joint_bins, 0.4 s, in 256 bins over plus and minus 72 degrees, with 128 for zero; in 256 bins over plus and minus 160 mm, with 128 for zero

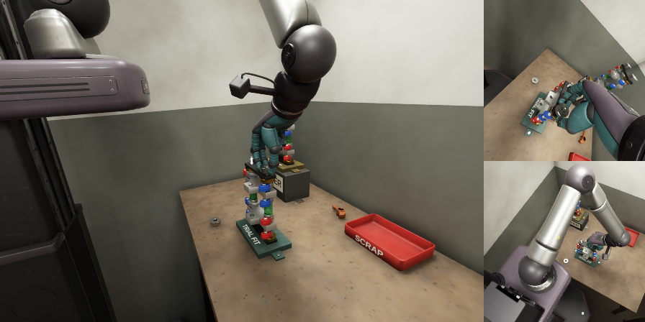R joints 4 61 -35 108 -111 -71 4, 374 -102 210, 0 0 -100, 0 100 0, 24, tips 14 28 124, 25 66 125, 6 67 125, -10 40 61, -21 39 55. Torso joints 902. Base. Camera 165 -512 372, 33 89 -30, 93 -36 -6

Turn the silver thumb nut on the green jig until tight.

134 121 135 153 183 144 141 23 128 128 128 128 128 128 128 128 128 128 128 125 127 129 126 128 128 128 128
